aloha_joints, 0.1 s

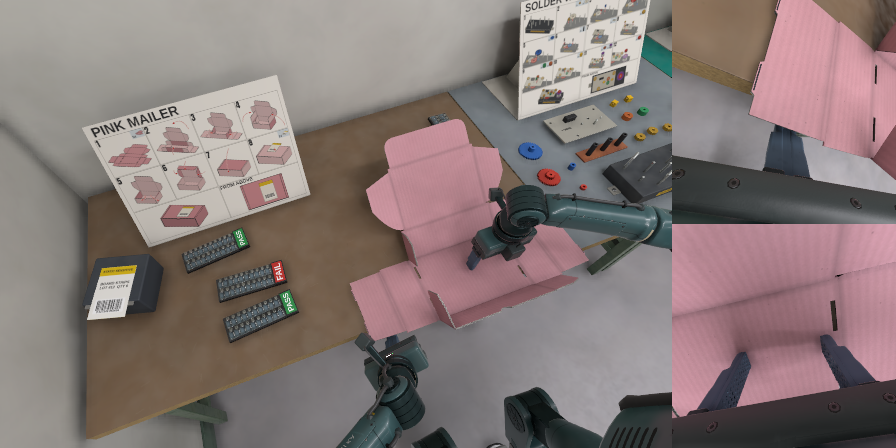R joints 61 25 -72 91 63 -95 62, 471 -87 815, 2 0 -100, -1 -100 0, 79. L joints 33 65 -74 129 13 -48 91, 394 184 776, 61 -29 -74, 1 -93 37, 0. Torso joints 361. Base. Camera 228 334 1572, 51 -15 -85, -35 -94 -5
[0.569, 1.128, -1.293, 2.246, 0.223, -0.839, 1.586, 0.00, 1.070, 0.429, -1.250, 1.588, 1.106, -1.657, 1.075, 0.72, 0.361, 0.000, 0.000, 0.000]

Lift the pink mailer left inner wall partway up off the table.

[0.623, 1.195, -1.247, 2.318, 0.348, -0.819, 1.572, 0.00, 1.052, 0.431, -1.261, 1.576, 1.100, -1.636, 1.060, 0.72, 0.360, 0.000, 0.000, 0.000]
